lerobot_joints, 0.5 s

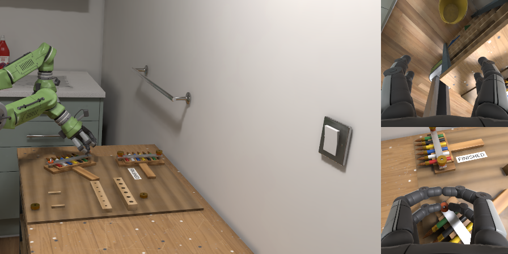R joints -49 4 63 28 114 87 -50, 575 134 67, 69 -15 -71, -21 -98 0, 0, tips 19 -10 128, 18 4 127, -18 14 131, -18 -15 131. L joints 35 -17 94 36 120 148 -142, 422 440 125, 0 0 -100, 68 -73 0, 126, tips 18 74 147, 18 -74 147, -18 -74 147, -18 74 147. Torso joints 702. Base. Camera 223 -1660 701, 37 89 -27, 93 -36 9
{"right_j1.pos": -49.0, "right_j2.pos": 3.6, "right_j3.pos": 63.4, "right_j4.pos": 27.5, "right_j5.pos": 114.2, "right_j6.pos": 87.1, "right_j7.pos": -49.6, "right_grip.pos": 0, "right_thumb_x.pos": 18.5, "right_thumb_y.pos": -10.3, "right_thumb_z.pos": 128.0, "right_index_x.pos": 18.4, "right_index_y.pos": 3.6, "right_index_z.pos": 126.7, "right_middle_x.pos": -18.4, "right_middle_y.pos": 14.2, "right_middle_z.pos": 130.7, "right_ring_x.pos": -18.4, "right_ring_y.pos": -15.0, "right_ring_z.pos": 130.5, "left_j1.pos": 35.4, "left_j2.pos": -17.5, "left_j3.pos": 93.9, "left_j4.pos": 36.3, "left_j5.pos": 119.8, "left_j6.pos": 148.0, "left_j7.pos": -142.5, "left_grip.pos": 100, "left_thumb_x.pos": 18.4, "left_thumb_y.pos": 74.0, "left_thumb_z.pos": 146.6, "left_index_x.pos": 18.4, "left_index_y.pos": -74.1, "left_index_z.pos": 146.5, "left_middle_x.pos": -18.4, "left_middle_y.pos": -74.1, "left_middle_z.pos": 146.5, "left_ring_x.pos": -18.4, "left_ring_y.pos": 74.1, "left_ring_z.pos": 146.5, "t1.pos": 701.8, "forward.pos": 0.0, "left.pos": 0.0, "turn_left.pos": 0.0}

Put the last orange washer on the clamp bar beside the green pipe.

{"right_j1.pos": -49.0, "right_j2.pos": 4.2, "right_j3.pos": 61.5, "right_j4.pos": 27.3, "right_j5.pos": 114.5, "right_j6.pos": 85.7, "right_j7.pos": -48.1, "right_grip.pos": 0, "right_thumb_x.pos": 18.5, "right_thumb_y.pos": -9.9, "right_thumb_z.pos": 127.7, "right_index_x.pos": 18.4, "right_index_y.pos": 3.0, "right_index_z.pos": 126.6, "right_middle_x.pos": -18.4, "right_middle_y.pos": 4.9, "right_middle_z.pos": 126.1, "right_ring_x.pos": -18.4, "right_ring_y.pos": -5.5, "right_ring_z.pos": 125.9, "left_j1.pos": 35.4, "left_j2.pos": -17.5, "left_j3.pos": 93.9, "left_j4.pos": 36.3, "left_j5.pos": 119.8, "left_j6.pos": 148.0, "left_j7.pos": -142.5, "left_grip.pos": 100, "left_thumb_x.pos": 18.4, "left_thumb_y.pos": 74.0, "left_thumb_z.pos": 146.6, "left_index_x.pos": 18.4, "left_index_y.pos": -74.1, "left_index_z.pos": 146.5, "left_middle_x.pos": -18.4, "left_middle_y.pos": -74.1, "left_middle_z.pos": 146.5, "left_ring_x.pos": -18.4, "left_ring_y.pos": 74.1, "left_ring_z.pos": 146.5, "t1.pos": 701.8, "forward.pos": 0.0, "left.pos": -0.1, "turn_left.pos": 0.0}
